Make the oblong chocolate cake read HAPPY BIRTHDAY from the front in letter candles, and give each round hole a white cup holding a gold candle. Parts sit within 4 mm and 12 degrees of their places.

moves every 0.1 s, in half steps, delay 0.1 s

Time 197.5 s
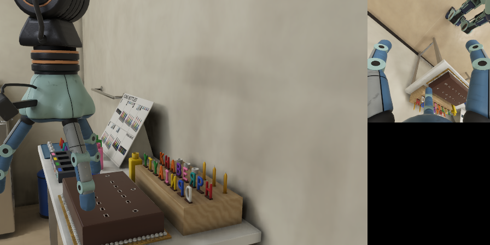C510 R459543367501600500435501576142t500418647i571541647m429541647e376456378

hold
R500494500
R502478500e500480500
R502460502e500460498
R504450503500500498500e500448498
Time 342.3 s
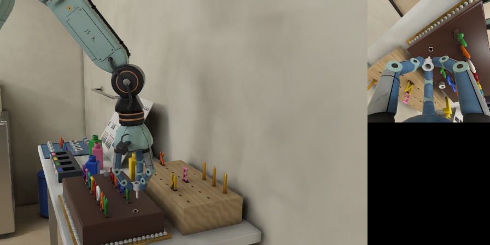C510 R473576456507600504420503560017t500482646i514508646m487507646e408451448

R498504500
R500500500
hold
R500502500
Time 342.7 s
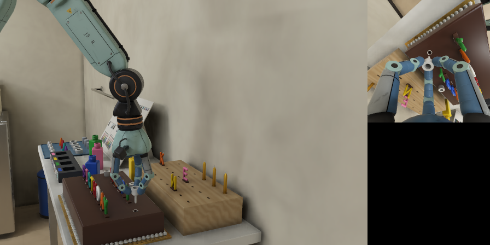C510 R472577455507600503420503560017t500482646i514508646m487507646e409451448

R498516500496500501500
R498530500492500501500
R500528502
R501516504
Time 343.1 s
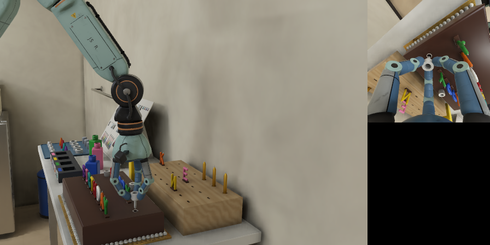C510 R472582455506600500420505560017t500482646i514508646m487507646e411453448

R500510502
R498510500
hold
hold
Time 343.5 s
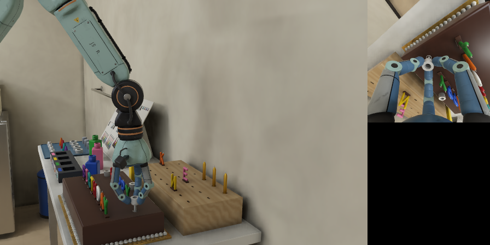C510 R472584455506600500420505560017t500482646i514508646m487507646e413454449

hold
R500512500
R500522500
R502522500
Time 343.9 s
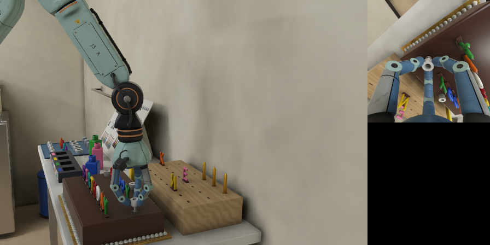C510 R472586455506600500420505560017t500482646i514508646m487507646e414455449

R500518500t500503499i497498499m503497499
Rt500501500i499499500m501499500
R500502500t500499500i501501500m499501500
Rt500497500i503502500m497502500
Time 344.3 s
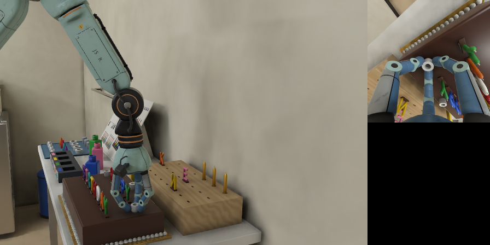C510 R472588455506600500420505560018t500481646i515508646m486507647e416456450

Rt500495500i505503500m495503500
Rt500493500i507504500m493504500
Rt500496500i505503500
hold
